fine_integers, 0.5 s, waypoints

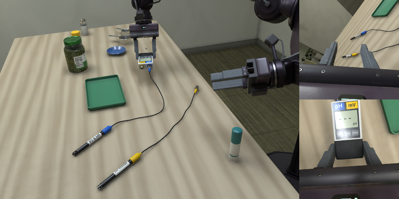R 287 -611 75, 34 31 -89, 66 -75 -1, 54. L 482 -191 187, 54 -82 -18, -60 -22 -77, 48. Camera 1073 128 565, -62 -57 -54, -66 75 -5
28682,-61050,7542,-27030,-10148,-6573,5441,48175,-19097,18687,13899,-19271,19707,4833

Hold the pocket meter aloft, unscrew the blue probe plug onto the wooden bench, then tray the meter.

41098,-51683,8361,-21597,-15474,-8029,4447,47428,-23494,16886,10238,-20809,17112,4833
